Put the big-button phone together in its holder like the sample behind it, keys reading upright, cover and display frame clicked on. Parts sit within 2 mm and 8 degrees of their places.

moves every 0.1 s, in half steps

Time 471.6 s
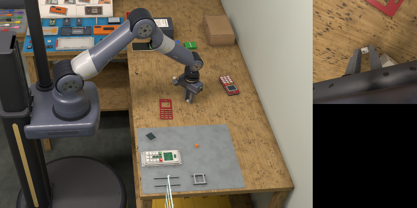C544 R554850623500600500426500567020e496733604

R497500499
hold
hold
R499494498
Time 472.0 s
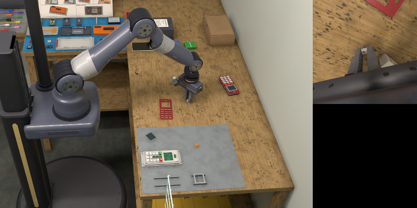C544 R554850623500600500426500567013e496733604

R499488498500500500497
R495476489500492500500
R488460475500482500500
R476448449500462500500
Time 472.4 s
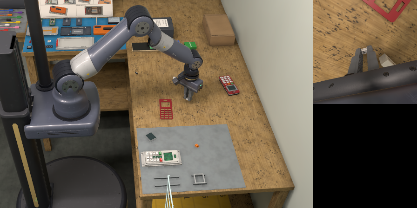C544 R553844619500600500420501559013e494729602

R461446416501436502500
R450458393501420502500
R447478386502414499500
R446492384502410499500
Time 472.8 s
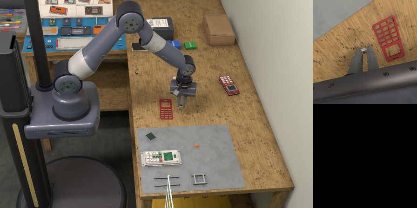C544 R542837596500600501400500504013e486717590

R445496382500408500500
R448498383500408500500
R449498385500408500500
R447500386497410499500
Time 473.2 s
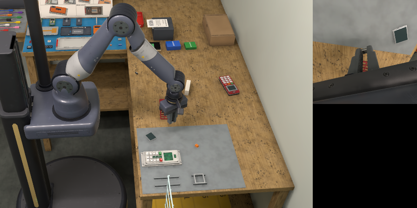C544 R531837571500600501420501440013e480712577

R446502384497410499500
R445504382500408500500
R448508383500408500500
R453516394498416501500
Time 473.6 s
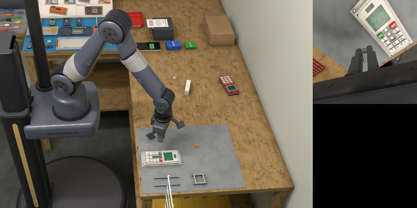C544 R520838546500600501475501403013e475710564

R461524410498428501500
R472522436500448500500
R483516457499466498500
R489510476497482499500
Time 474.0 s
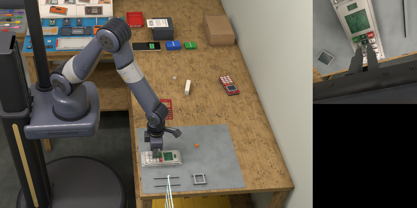C544 R514843533500600501510501400013e474712555

hold
hold
R501500502500500500500
hold
hold
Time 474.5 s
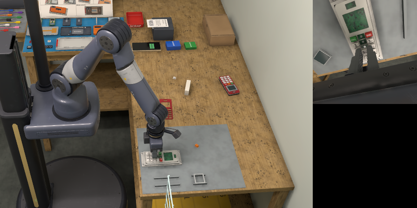C544 R514843533500600500511500401013e474713554

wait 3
R499498503
hold
hold
R500500500
hold
R499504498
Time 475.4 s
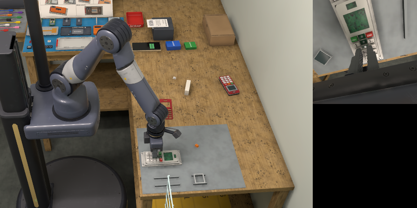C544 R514843533500600500511500401013e474713554

R499510498
R502512499
R500510500
R498506501
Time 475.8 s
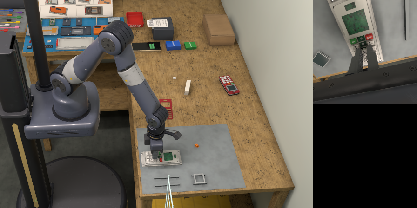C544 R514845533500600500511500401013e476714553

R498502501500500500505
hold
hold
hold
hold
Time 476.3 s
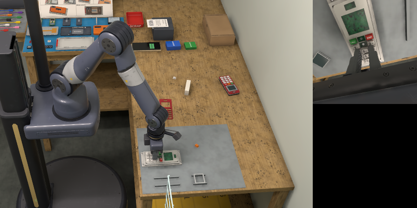C544 R514846533500600500511500401018e476714553

R498492501
R499482503
R501468517500508500500
R507462539500518500504
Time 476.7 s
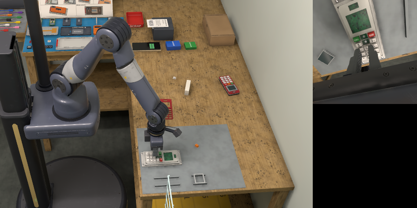C544 R515841535500600500507500400019e474712555

R513470576500534500500
R520486610500548500504
R521496627501556502500
R524498632500558500503
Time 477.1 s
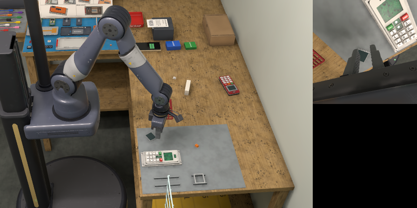C544 R519838559500600500471500404029e474709568

R523500630500558500500
R524500632502560499500
R524500632502560499500
R524500632502560499500
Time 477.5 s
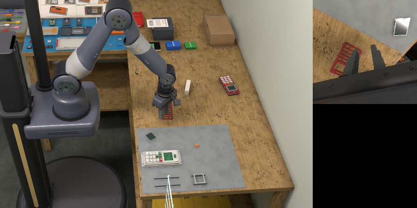C544 R525838588500600499433500426029e476709583

R524500632502560499500
R525500634501560502500
R525500634501560502500
R526500633502560499500
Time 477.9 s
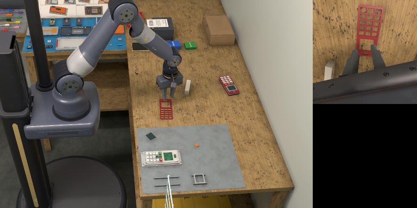C544 R530838617500600499407499462029e479713598

R526502631502560499500
R525504634502560499500
R524512632502558499500
R525518630500558500500
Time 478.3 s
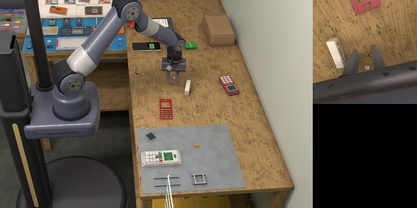C544 R535840646500600500400500506029e482721613

R520526610500550500500
R515530585502540499500
R511524557502528499500
R507514534502518499500
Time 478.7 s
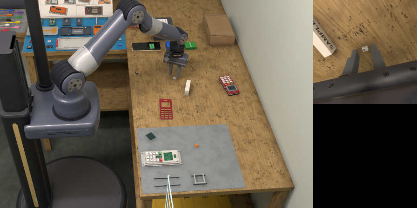C544 R539846663500600499405500532029e485732625

R502506514
hold
hold
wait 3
R498496496
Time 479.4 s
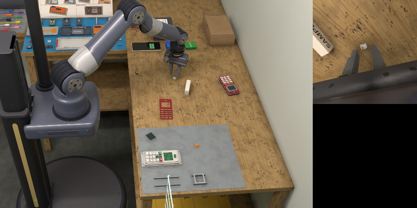C544 R539846664500600500406500534029e486734626

R497496495
hold
hold
R499498498
R499500498500500500492
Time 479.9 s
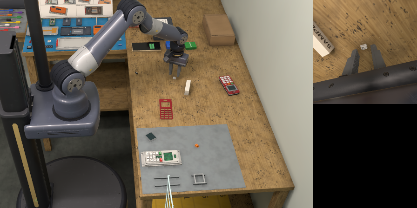C544 R539846664500600500406500534029e486733626

R500508496
R502516495
R500516496
R498512496
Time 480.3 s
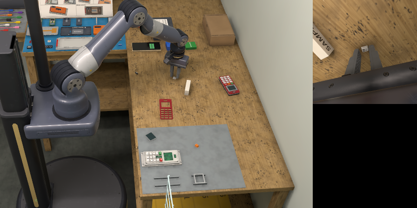C544 R539849664500600500406500534021e487735626

R499508498
R499504498500500500489
hold
hold
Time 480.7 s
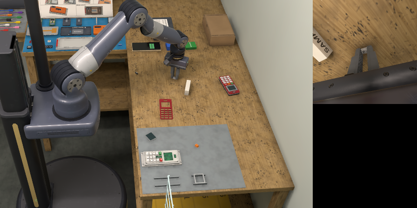C544 R539850663500600500406500534013e487736626

hold
R499496498
R499490498
R497482495
R495466480500492500500
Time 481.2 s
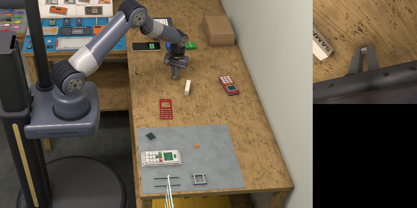C544 R539849663500600500406500534012e487735626

R492454459500482500500
R486446423502466499500
R480450390502452499500
R478466371500444500500
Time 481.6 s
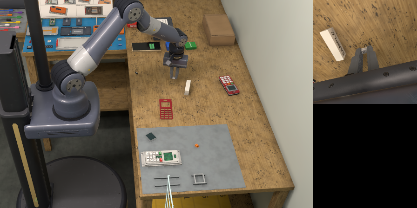C544 R537838648500600501401500510012e482723615

R476486368500442500500
R476496368500442500500
R477498365500440500500
R476498368500440500500
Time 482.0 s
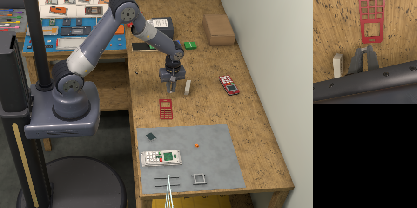C544 R532837619500600501405500467012e480714600

R475498366499440498500
R476500368497440499500
R478500367498440501500
R480500366500440500500
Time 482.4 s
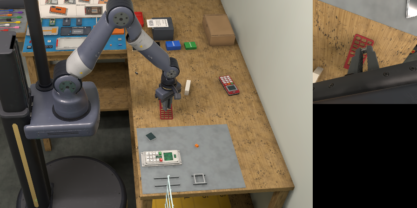C544 R527837590500600501429500429012e477710586

R478500367500440500500
R476500368497440499500
R477502370497442499500
R479506369500440500500
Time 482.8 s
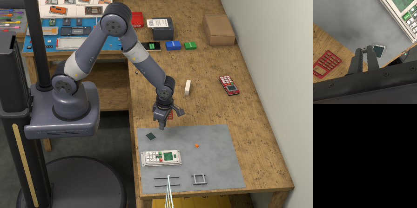C544 R522837562500600500466501406012e475709571

R482510370500440500500
R484518389498450501500
R485524410497460499500
R491522438497472499500
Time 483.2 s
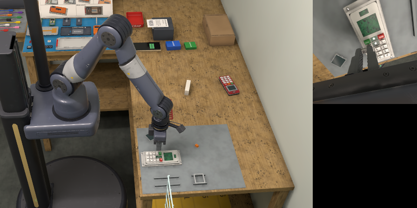C544 R518841537500600501503501400012e475712557

R494516463498484501500
R499508483498492501500
hold
hold
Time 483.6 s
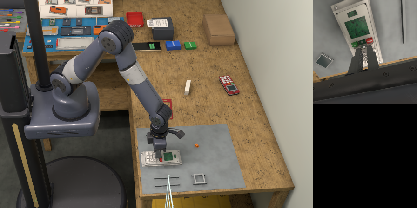C544 R517843532500600500511500401012e476714554

hold
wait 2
R499500503
hold
R499500503
